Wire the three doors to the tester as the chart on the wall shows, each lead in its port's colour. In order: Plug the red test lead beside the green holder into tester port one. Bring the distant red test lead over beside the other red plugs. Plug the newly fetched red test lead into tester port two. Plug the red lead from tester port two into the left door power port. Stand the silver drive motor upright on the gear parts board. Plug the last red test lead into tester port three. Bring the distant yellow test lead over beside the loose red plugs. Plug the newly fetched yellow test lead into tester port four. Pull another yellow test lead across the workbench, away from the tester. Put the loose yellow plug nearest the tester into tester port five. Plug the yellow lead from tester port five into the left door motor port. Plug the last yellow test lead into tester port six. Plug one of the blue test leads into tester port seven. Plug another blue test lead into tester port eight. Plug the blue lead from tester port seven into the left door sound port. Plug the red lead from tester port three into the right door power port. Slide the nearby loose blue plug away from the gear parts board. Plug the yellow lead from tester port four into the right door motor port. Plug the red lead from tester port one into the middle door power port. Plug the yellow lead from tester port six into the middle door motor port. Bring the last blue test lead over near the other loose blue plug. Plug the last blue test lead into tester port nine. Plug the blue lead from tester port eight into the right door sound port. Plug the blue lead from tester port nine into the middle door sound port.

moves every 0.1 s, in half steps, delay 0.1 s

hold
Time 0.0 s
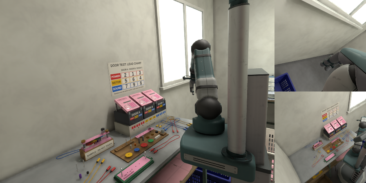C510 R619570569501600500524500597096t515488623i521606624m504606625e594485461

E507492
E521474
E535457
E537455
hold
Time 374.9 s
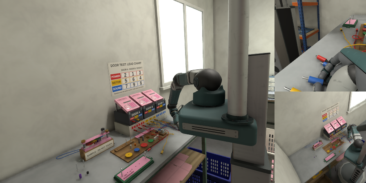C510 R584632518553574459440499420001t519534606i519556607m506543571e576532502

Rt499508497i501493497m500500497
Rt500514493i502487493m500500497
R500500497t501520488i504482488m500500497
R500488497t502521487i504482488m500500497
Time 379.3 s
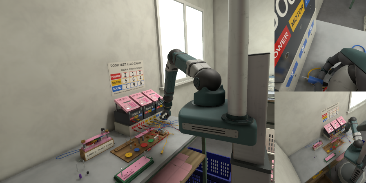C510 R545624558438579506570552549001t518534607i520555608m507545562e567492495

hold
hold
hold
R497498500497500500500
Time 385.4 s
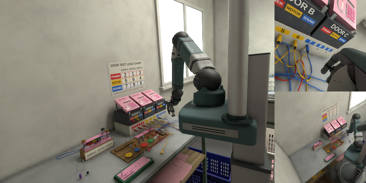C510 R558608532502600504478497597043t515508620i515586623m507543574e572470482

R452534473500480494500i500503502
R463526479500484497500
R469520482500486497500t499499501
R467522481500486497500
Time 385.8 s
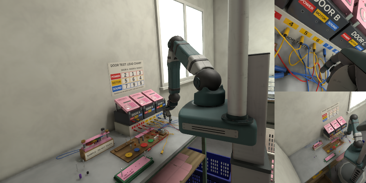C510 R552613528505600504468498595045t515506623i515589624m507543574e566474484

R456530474500482494500t500498500
R447538469500476494500
R454532474500478494500
R466522482500486497500
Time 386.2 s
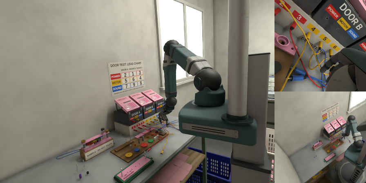C510 R543620522509599506454499589047t515504623i515589624m507543574e558480486

R482510492
R492502497500498500500
hold
R499500498
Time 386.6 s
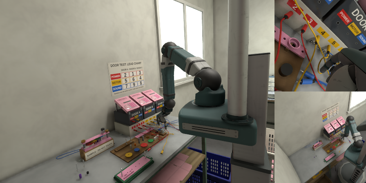C510 R541621521509599506452499588047t515504623i515589624m507543574e556481486

hold
R499498493495498497500
R499496480483498493500
R499498472477498491500
R499506472477498491500
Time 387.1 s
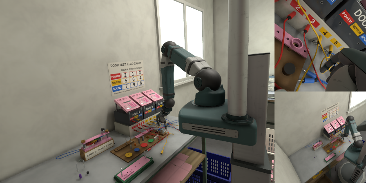C510 R541621517513599496451509587047t515504623i515589624m507543574e556478484

R503516479483498493500
R509526486492500497500
R519522491499504498500
R529512491500506500500
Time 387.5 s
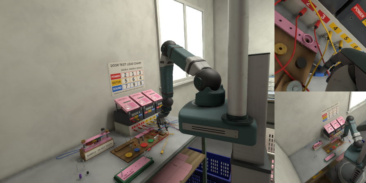C510 R542625514516598489451517586047t515504623i515589624m507543574e556481485

R532504491500508500500
R526502490500506500500
R517502496500504500500
hold
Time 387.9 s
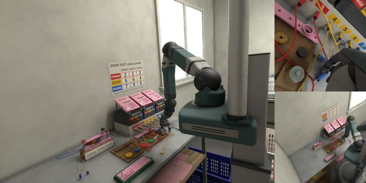C510 R548626512515598488455517588047t515504623i515589624m507543574e559481486

R503500500
hold
hold
hold
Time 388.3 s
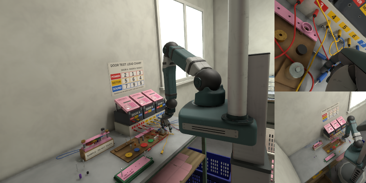C510 R548626512515598488455517588047t515504623i515589624m507543574e559481487

R500486500t500503497i500495493
R500476503504496499500t501510490i502488484
R501480510518478493500t500512484i501489485
R499492517531462487500t500511487i501491492
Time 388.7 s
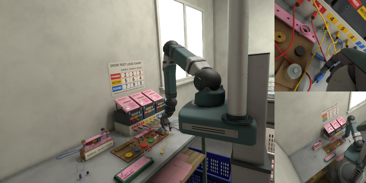C510 R548622512516598491453515587035t516511617i516579612m507543574e559478485

R499500520534460484500t501509492i501491498
R499504517529464485500t501508498i501495500
R501506513524474487500t501504499i501495499
R501506510522478489500t500501500i500497500
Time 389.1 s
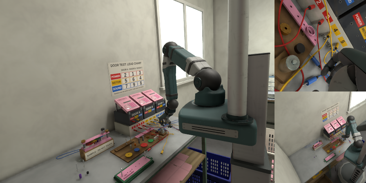C510 R548622517525595519432504573019t517523607i517570608m507543574e558482487

R501506513528472484500
R500508518537464478500t500503500
R499510517535470480500t500500499
R499508511525478486500t500503499i500496499m500500499
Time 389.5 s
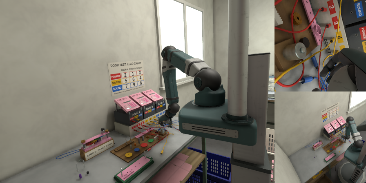C510 R548624522530583547417499555016t517524606i517567608m507543574e556490490

R501504507513488491500t500502500i500500499m500500501
Rt500502500i500498499m499500500
Ri500502500m500500501
hold
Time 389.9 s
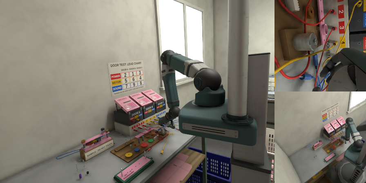C510 R548624523531579553414499551014t517527606i517567607m506543574e555492491

hold
R498512501
R495524504
R497530503
R498528501
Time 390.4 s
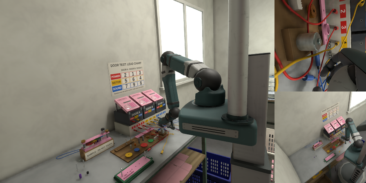C510 R548627523531579553414499551014t517527606i517567607m507543574e555496493

R499522498
R499512498
R500506500
Ri500500501
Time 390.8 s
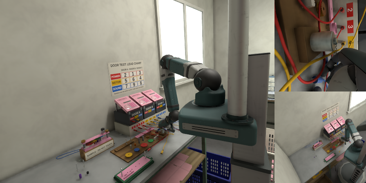C510 R548631523531579553414499551014t517527606i517567607m507543574e554500494

R500502500t501500501
hold
Rt501504501i500496501
R499502498t501505500
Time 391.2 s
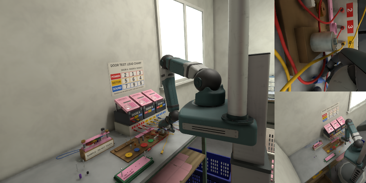C510 R548631523531579553414499551013t517527606i517566608m507543574e554499494

R495504497500498500500i501495500
R493504495i501495500
R492504494500498500500i501495500
R493504495499498498500t500502500i500495500
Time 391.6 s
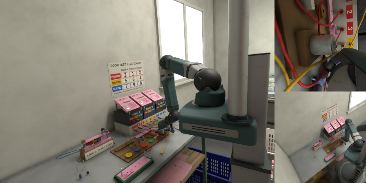C510 R546631523530579554413498550006t517531606i518560607m507543574e553500493

R493504495499498498500i500501500
R493504495500498500500t501501500i500498500m500500499
R493504495500498500500t501503499i501496499m500500497
R496504495t501505498i501494498
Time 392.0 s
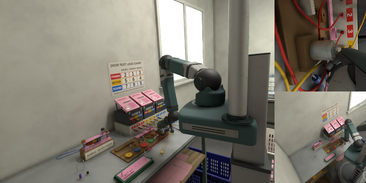C510 R545631522529579554413498549003t517533606i518558607m507543573e552500493

Rm500500497
Rt501505498i501495498m500500497
Rm500500497
Rm500500497
